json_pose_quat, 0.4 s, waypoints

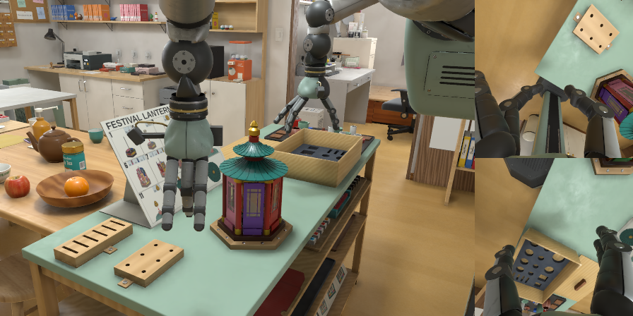R 395 -307 1020, -1 0 -100, 84 54 -1, 126, tips 0 -76 145, 23 74 146, 0 74 147, -23 103 129. L 419 299 1022, 0 1 -100, 47 -88 -1, 33, tips 0 26 144, 23 -103 129, 0 -24 147, -23 -103 129. Base. Camera 78 792 1310, 43 -84 -33, -89 -46 1
{"right": {"position": [0.395, -0.307, 1.020], "rotation": [0.006, -0.480, -0.877, 0.003], "gripper": 0.126, "thumb": [0.000, -0.076, 0.145], "index": [0.023, 0.074, 0.146], "middle": [0.000, 0.074, 0.147], "ring": [-0.023, 0.103, 0.129]}, "left": {"position": [0.419, 0.299, 1.022], "rotation": [0.004, -0.971, -0.241, -0.002], "gripper": 0.033, "thumb": [0.000, 0.026, 0.144], "index": [0.023, -0.103, 0.129], "middle": [0.000, -0.024, 0.147], "ring": [-0.023, -0.103, 0.129]}, "base": [0.000, 0.000, 0.000]}

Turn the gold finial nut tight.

{"done": true}
